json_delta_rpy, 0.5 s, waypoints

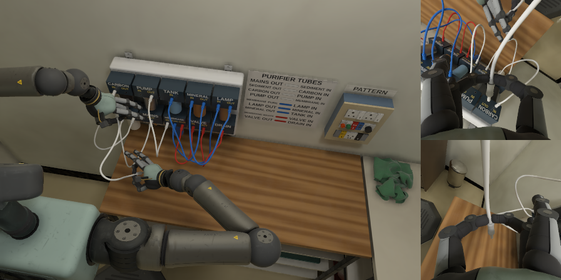R 384 -109 262, 21 87 -45, 77 14 63, 1, tips 0 -11 128, 23 79 145, 0 7 130, -23 79 145. L 482 -69 454, 19 -28 -94, -37 87 -33, 2, tips 0 12 129, 23 -78 145, 0 -8 130, -23 -77 145. Base. Camera -133 -471 1329, 56 8 -83, 16 -99 2

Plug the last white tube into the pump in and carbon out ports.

{"right": {"position": {"x": 16.0, "y": -9.5, "z": 35.9}, "rotation": {"roll": -26.9, "pitch": -4.2, "yaw": 22.7}, "thumb": {"thumb_x": 0.0, "thumb_y": 18.8, "thumb_z": -13.9}, "index": {"index_x": 0.0, "index_y": -0.1, "index_z": 0.0}, "middle": {"middle_x": 0.0, "middle_y": -29.1, "middle_z": -25.0}, "ring": {"ring_x": 0.0, "ring_y": -0.1, "ring_z": 0.0}}, "left": {"position": {"x": 30.6, "y": -12.2, "z": -52.5}, "rotation": {"roll": -3.4, "pitch": -1.0, "yaw": -11.7}, "grip": 0.00, "thumb": {"thumb_x": 0.0, "thumb_y": -10.0, "thumb_z": -6.0}, "index": {"index_x": 0.0, "index_y": 0.1, "index_z": 0.1}, "middle": {"middle_x": 0.0, "middle_y": 15.0, "middle_z": -9.1}, "ring": {"ring_x": 0.0, "ring_y": 0.5, "ring_z": -0.2}}}
